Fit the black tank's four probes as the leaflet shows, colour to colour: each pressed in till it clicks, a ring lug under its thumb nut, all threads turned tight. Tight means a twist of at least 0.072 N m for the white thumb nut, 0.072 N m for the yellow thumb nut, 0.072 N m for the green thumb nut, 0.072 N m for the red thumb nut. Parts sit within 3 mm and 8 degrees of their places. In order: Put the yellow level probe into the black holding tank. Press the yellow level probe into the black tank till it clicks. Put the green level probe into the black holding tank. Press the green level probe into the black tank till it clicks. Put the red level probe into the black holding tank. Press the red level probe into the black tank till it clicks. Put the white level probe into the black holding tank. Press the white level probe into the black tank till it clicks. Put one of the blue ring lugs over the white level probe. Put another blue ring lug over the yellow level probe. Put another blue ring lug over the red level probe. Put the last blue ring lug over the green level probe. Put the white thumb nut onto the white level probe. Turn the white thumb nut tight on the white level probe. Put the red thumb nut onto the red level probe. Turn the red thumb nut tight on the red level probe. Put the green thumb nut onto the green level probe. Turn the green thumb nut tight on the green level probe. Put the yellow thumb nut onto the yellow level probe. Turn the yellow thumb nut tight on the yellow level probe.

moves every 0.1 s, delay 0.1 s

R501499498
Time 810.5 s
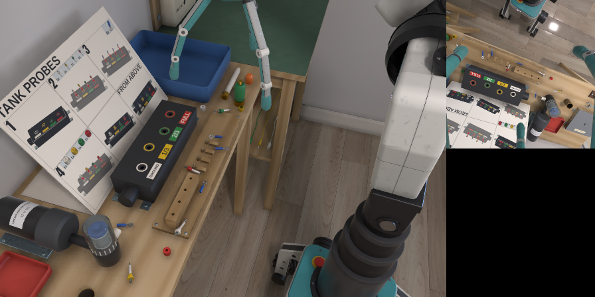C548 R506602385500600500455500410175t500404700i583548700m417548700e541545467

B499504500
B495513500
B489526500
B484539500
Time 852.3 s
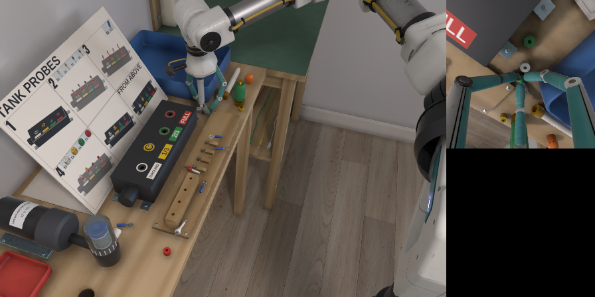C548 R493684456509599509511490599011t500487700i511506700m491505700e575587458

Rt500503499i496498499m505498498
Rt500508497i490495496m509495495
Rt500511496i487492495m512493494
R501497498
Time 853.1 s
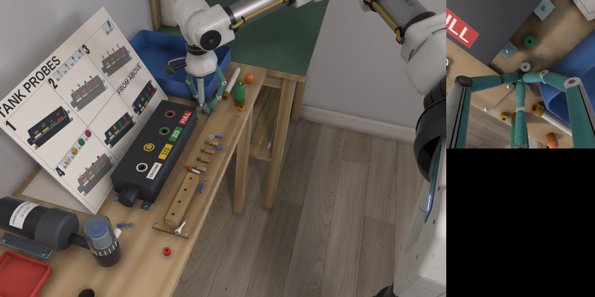C548 R493682455509599509511491599007t500488699i509506699m493504699e575586458

R500478498
R499480498
R499486498
hold
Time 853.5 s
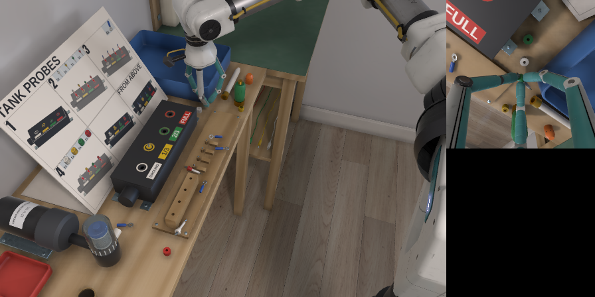C548 R492676455509599509511491599007t500488699i509505699m494504699e576584458

hold
hold
R500486493
R498472487499500500500e501488498
R493456480497499501500t500507498i493494497m505495498e497482496
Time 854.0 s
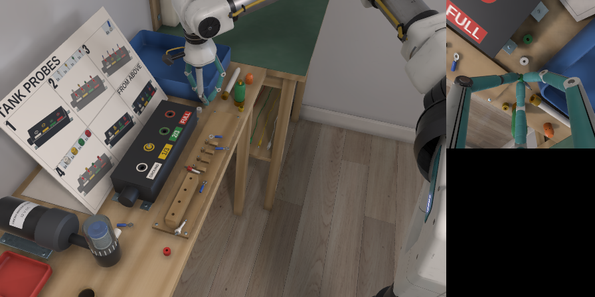C548 R492674454509599508511491599007t500488699i509505699m494504699e576582457

R487449476495499501500e494480493
R484456476489498503500e495486495
R484469479483496504500
R484483480477495506500i493493497m504496498
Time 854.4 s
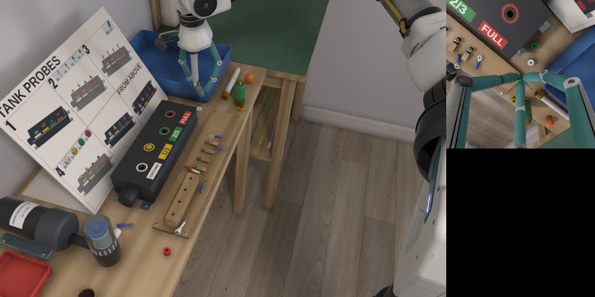C548 R488660447507600501509498600006t500489699i509506699m494501699e575577456

R484491480475495507500i492492496m503499498
R483496479475495508500
R482498478475495509500m503500499
R482500477476496509500
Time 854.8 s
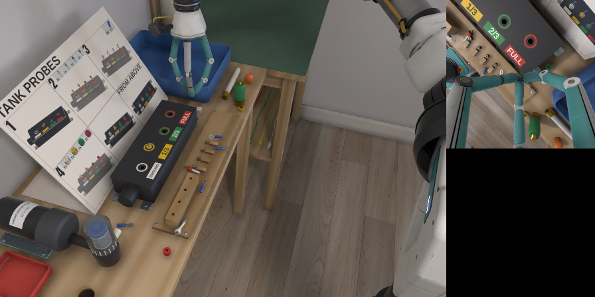C548 R482657439500597475502525597006t500489699i509506699m494501698e574581457

R481501476476496510500
R480503474476496510500
R478504472477496510500i492491496m503501500
R476506469479497509500e483521497
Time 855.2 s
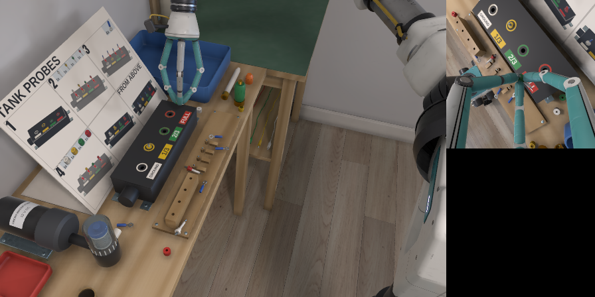C548 R475657430492586450494550586006t500489699i509506699m494501698e572589457

R475508467482497508500
R479510470486498506500
R485512476491499505500
R491509486495500503500
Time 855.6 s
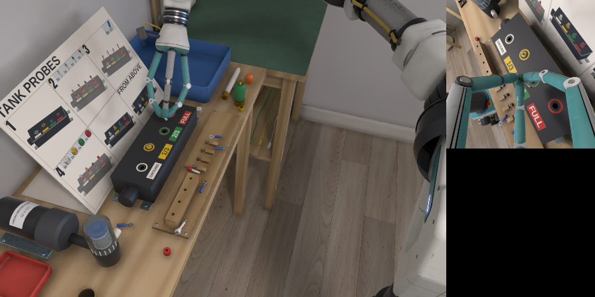C548 R467659419487574434486565575006t500489699i509505699m494502699e567594456

hold
R499500497
hold
R501499498
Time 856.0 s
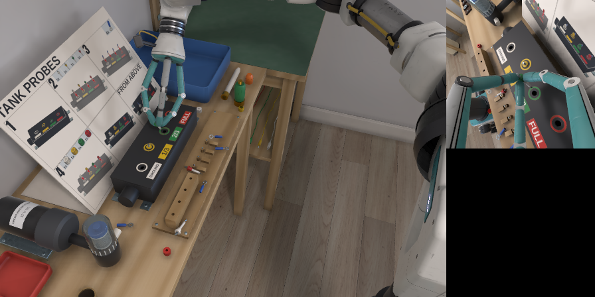C548 R465661417486571431485567573006t500489699i509505699m494502699e566595456

hold
R502501500499501500500
R504504504497504498500i491491495m503502499
R505507506497505498500
R506509506
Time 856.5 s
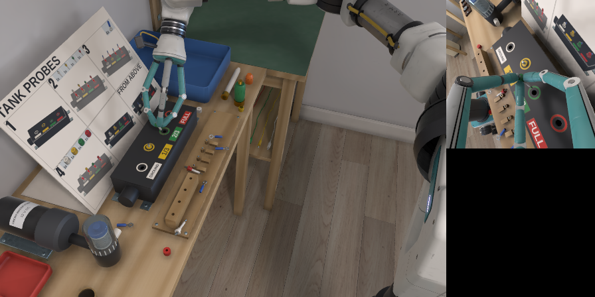C548 R466662418485570430488569572006t500489699i509506699m494502699e568597456

R505510504
R504511503
R503510504
R503507505
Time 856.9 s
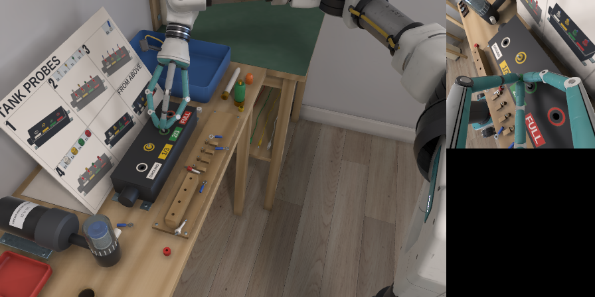C548 R467666419484569430490569571006t500489699i510506699m494503698e569599457

R504504506
R505501506500500500500
R505500506501500499500
R504499504503500499500
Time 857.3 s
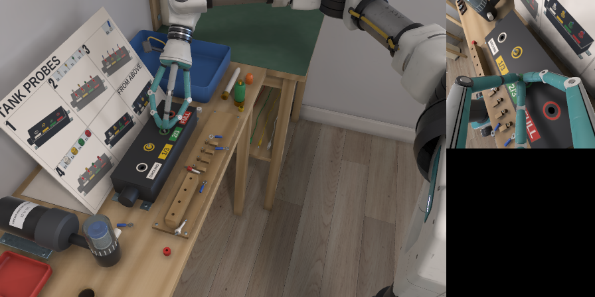C548 R468667422484569430490570571005t500489699i509505699m496504698e569599457

R502498500507500498500t500504499i493494497m503497499
R500497496512500498500t500503499i494496498m501497499e497486499
R499497494514500497500i495495498m500498500e496484498
R499498494514500497500t500505498i494494497m501499499e494483497
